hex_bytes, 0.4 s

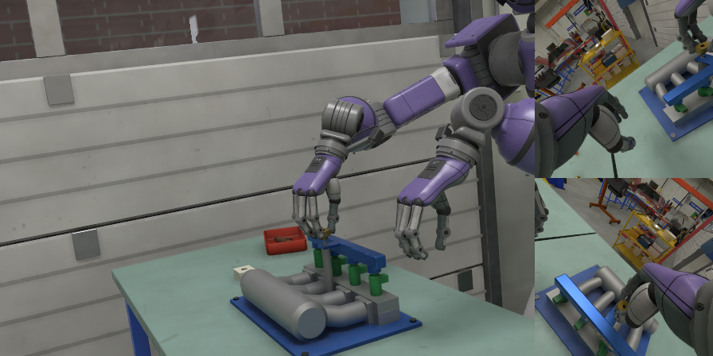R 72 279 1089, 2 100 0, -76 1 -65, 18, tips 15 29 124, 21 61 126, 4 62 125, -13 56 122. L 216 278 909, 0 100 0, 92 0 39, 37, tips 15 -21 124, 21 -73 126, 4 -73 125, -13 -73 122. Camera 437, -2 15 99, 99 12 0

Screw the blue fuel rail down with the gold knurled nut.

7FE7FF8678047F6848F8D8008008008008008008008008008008008008008008008008008009CC800800800800800800800800800800800800
